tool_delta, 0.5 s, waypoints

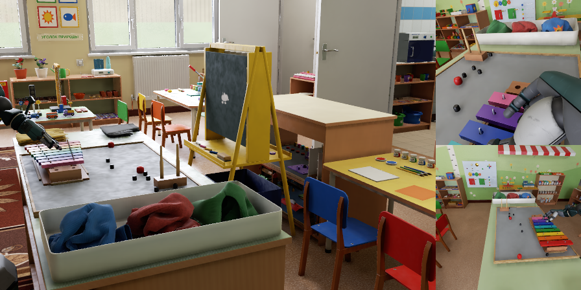R -581 426 1672, 62 67 40, 48 8 -87, 22, tips 15 21 124, 15 73 125, 7 43 73. Base. Camera 534, 0 25 97, 100 0 0

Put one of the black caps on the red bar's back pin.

R500497499500500500499t500500500i500499500m500500501 B561500499
